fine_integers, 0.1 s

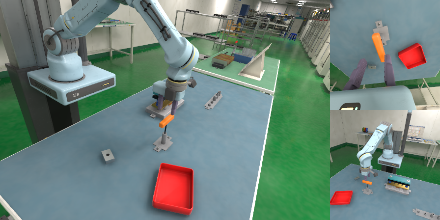R 673 -8 162, 1 -1 -100, 100 2 1, 43. Base. Camera 901 -495 486, -40 76 -52, 84 53 13
67258,-755,16197,21972,22307,3,4299,0,0,0

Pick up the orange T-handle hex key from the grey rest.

67167,-798,13697,22069,22211,2,4299,-1,14,0
